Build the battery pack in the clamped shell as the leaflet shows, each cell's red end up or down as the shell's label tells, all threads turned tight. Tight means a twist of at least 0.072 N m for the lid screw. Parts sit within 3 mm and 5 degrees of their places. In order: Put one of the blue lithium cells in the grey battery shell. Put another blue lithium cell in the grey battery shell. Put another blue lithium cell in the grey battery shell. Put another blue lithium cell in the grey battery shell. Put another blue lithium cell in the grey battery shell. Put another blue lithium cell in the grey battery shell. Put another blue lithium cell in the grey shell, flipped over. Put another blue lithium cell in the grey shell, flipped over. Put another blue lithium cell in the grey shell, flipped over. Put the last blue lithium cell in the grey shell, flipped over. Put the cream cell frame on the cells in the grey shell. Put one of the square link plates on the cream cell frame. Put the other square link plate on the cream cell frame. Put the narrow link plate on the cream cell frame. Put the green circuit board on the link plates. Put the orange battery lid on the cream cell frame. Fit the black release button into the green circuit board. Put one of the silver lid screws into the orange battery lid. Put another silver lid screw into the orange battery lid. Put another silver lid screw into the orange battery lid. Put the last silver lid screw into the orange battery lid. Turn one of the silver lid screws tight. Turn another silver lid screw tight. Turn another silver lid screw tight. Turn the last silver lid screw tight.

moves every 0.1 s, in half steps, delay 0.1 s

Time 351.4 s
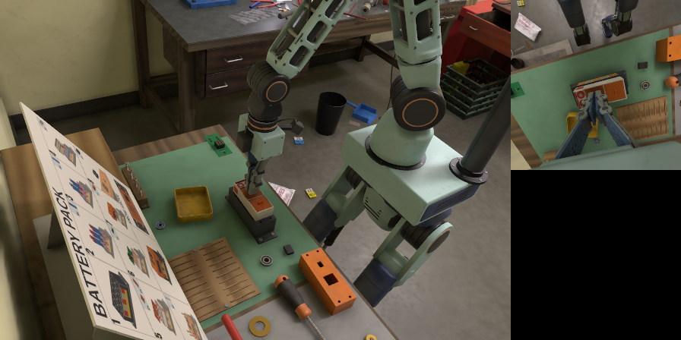C542 R517672430500600500551500414009e565533452

hold
hold
hold
R502488499
R504474495500498500500
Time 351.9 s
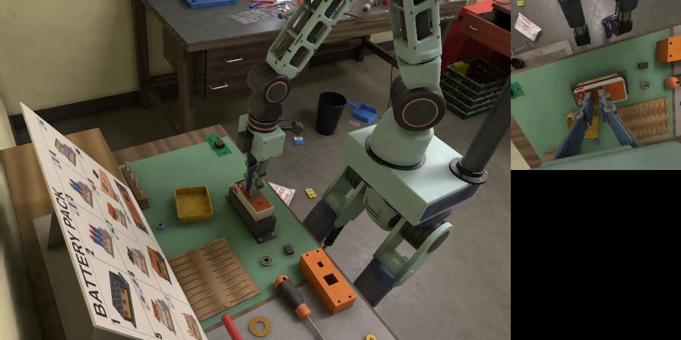C542 R517672430500600500551500414013e566533452

R515472476500490500500
R529478453500480500500
R546494430500472500500
R556510417500466500500
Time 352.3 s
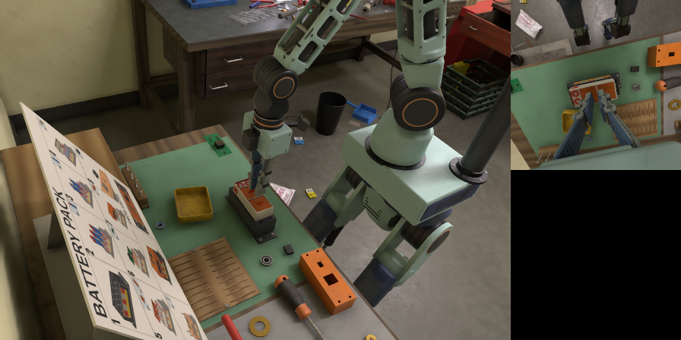C542 R521667423500600501559501420013e572530449

R559518410500462500500
R560520407499462498500e484508475
R560518407499462498500e478510473
R560518412499464498500
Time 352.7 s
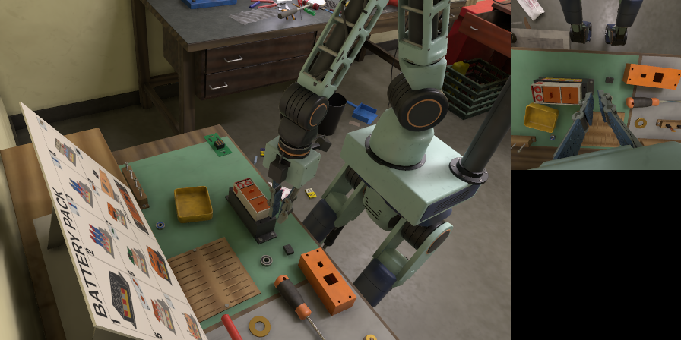C542 R534671404499600501579501439013e570532442

R562518411499464498500
R560518412499464498500
R559518410497462499500
R559518410497462499500
